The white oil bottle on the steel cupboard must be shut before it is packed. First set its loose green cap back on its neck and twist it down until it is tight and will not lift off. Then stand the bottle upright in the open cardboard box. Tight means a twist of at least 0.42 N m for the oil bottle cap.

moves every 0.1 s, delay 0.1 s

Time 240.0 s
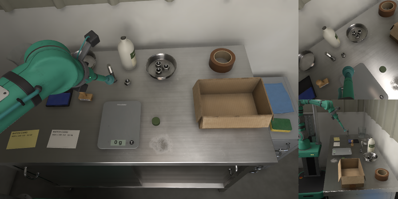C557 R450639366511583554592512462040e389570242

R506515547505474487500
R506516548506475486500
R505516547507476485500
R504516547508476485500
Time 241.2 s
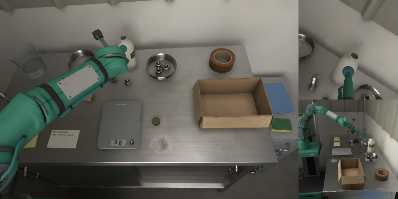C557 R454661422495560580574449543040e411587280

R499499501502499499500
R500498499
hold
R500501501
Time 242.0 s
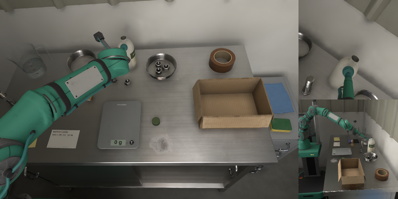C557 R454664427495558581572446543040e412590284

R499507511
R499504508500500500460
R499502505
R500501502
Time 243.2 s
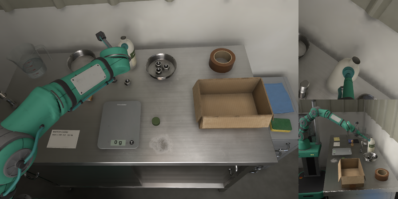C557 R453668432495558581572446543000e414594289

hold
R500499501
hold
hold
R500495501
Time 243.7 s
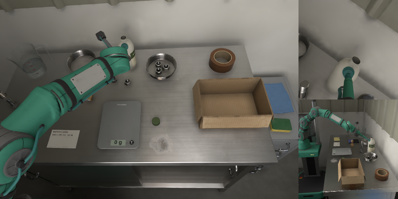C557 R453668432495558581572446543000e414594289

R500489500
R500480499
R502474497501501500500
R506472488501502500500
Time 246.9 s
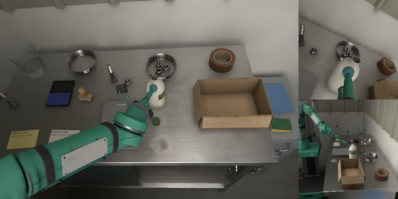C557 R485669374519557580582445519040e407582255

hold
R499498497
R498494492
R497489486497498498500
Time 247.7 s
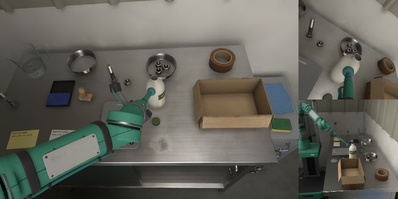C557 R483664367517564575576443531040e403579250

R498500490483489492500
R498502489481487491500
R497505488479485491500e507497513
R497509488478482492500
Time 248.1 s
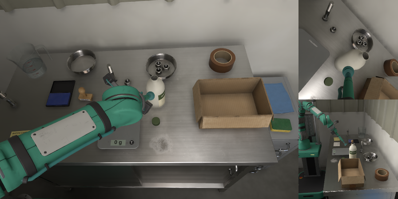C557 R482664362516579560561445557040e404577253

R497513486476480493500
R497516486475479494500
R498515486476479495500
R498514488480482497500
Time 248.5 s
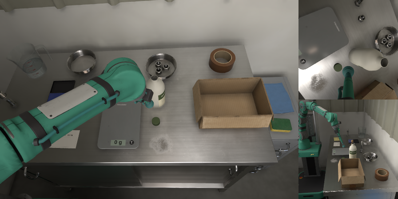C557 R481670356512595530529468590040e409578261

R498511491485486499500
R499506494490491500500
R499502497496496500500
hold
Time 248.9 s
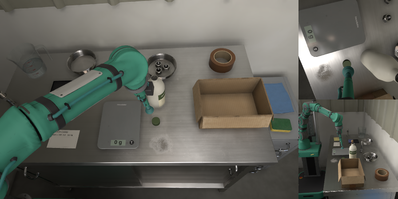C557 R481675353510599512512487598040e413582270

hold
R500500499500500500500
hold
hold
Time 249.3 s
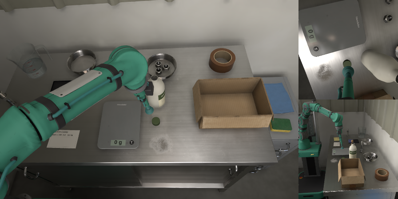C557 R480675353510599512511487599040e413582270

R499499497
hold
hold
hold
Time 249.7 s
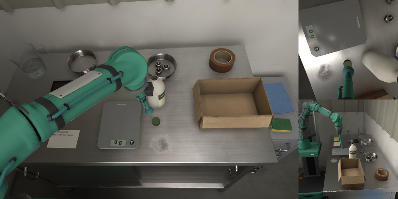C557 R480675353510599512511487598040e413581270

R503508500498500502500
R506520502496500504500
R509531504494501505500
R509535504493502506500
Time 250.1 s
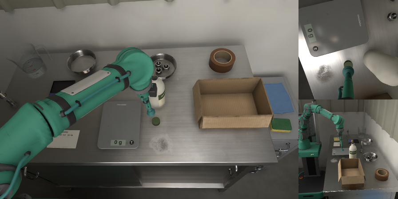C557 R482680353507599509511490599040e417584273

R507535502494501505500
R504531501497500503500
R501523499
R500517499
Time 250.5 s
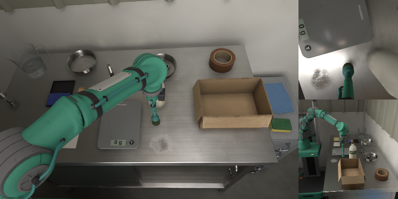C557 R485696355499600500513500599040e425593283

R500509499
R500504499
hold
hold
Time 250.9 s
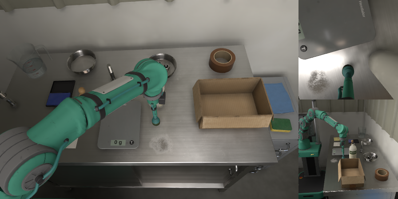C557 R485701355500600500513500599040e426595284

R500499499500500500460
hold
hold
hold
hold
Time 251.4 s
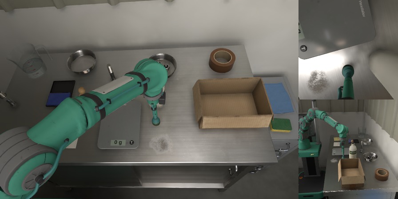C557 R485701355500600500513500599000e426595284

hold
hold
hold
hold
hold
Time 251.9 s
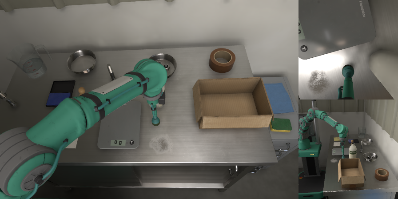C557 R485700355500600500513500599000e426595284

hold
R501499501
hold
R501500500
hold
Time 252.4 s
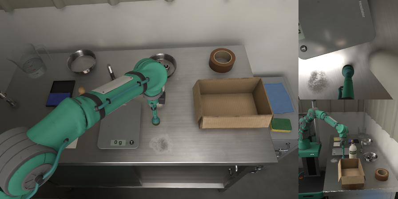C557 R485700355500600500513500599000e426595284

R500499499
R500495499e500494500
R501487500e500486501
R501480500e500480500
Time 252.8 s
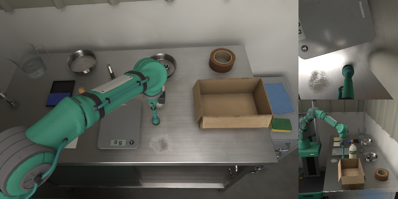C557 R485699355500600500513500599000e426594284

R500475499e500475500
R500472499e499474500
R501471500e500475500
R501474500e500477500
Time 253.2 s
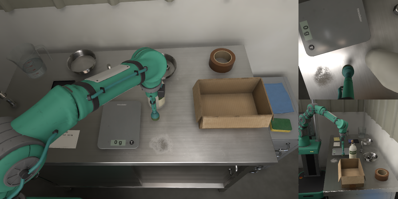C557 R485687355500600500513500599000e426584284

R500479499e500479501
R500486499e501481501
R501494500e501489501
R501499500
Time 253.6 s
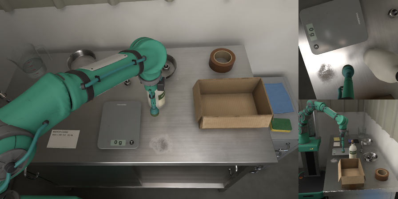C557 R485679355500600500513500599000e426574284

hold
hold
hold
R501489503500499500500
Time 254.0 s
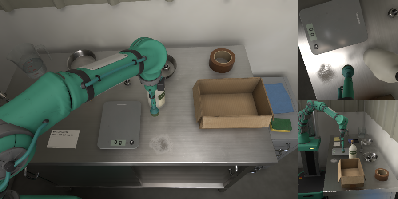C557 R485680355500600500513500599000e426574284

R501479508500498500500
R501471512500496500500
R501466515500495500500
R501462517500494500500
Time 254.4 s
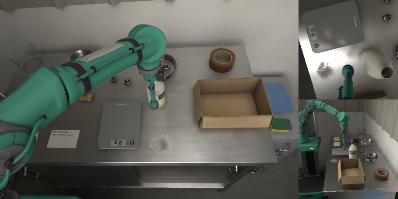C557 R485672358500600500510500599000e426573285

R502462518500494500500
R502465518500494501500
R502470519500494501500
R501479518500495500500
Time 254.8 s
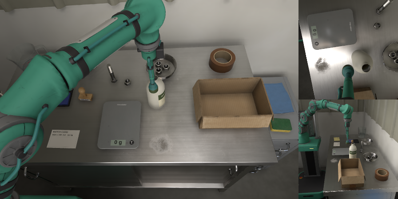C557 R485655366500600500501500600000e427576290

R501488515500496500500
R502494508
R501498503
hold
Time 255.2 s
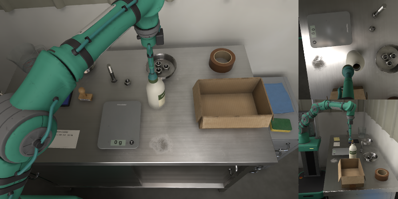C557 R485649373500600500495500600000e429582295

hold
R502501507500499500500
R503503514500498500500
R503506516
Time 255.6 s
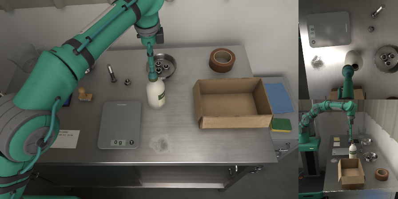C557 R486649374500600500494500600000e430583296

R502507513500499500500
R501510507
R501512503
R501511500501500500500
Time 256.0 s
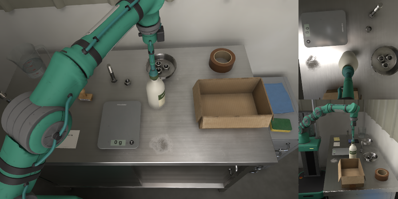C557 R486654380500600499493501600000e432590302

R501511499
R501510499
R501508500
hold
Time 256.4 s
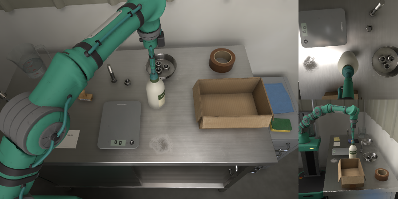C557 R486658380500600500493500600000e431589301

hold
R501504500500517500500
R501504500500534500500
R501504500500539500500
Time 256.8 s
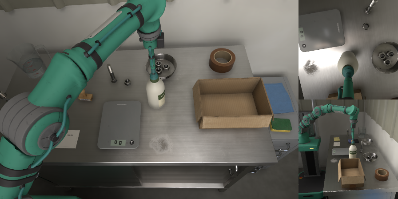C557 R486658380500600500503500600000e431589301

R501504500500540500500
R501504500500541500500
R500504500500541501500
R500503500500541501500
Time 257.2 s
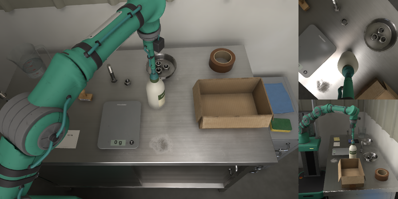C557 R486658380501600500565499576000e431589301

R500503500500540500500
R500503500500540500500
R500503500500541501500
R500503500500541501500
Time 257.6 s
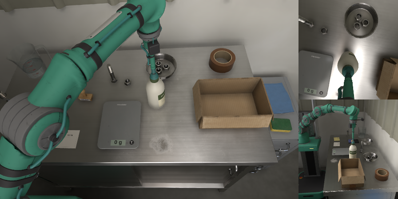C557 R486659380501600500594499533000e431589301

R500503500500541501500
R500503500500541500500
R500503500500541500500
R500503500500541501500
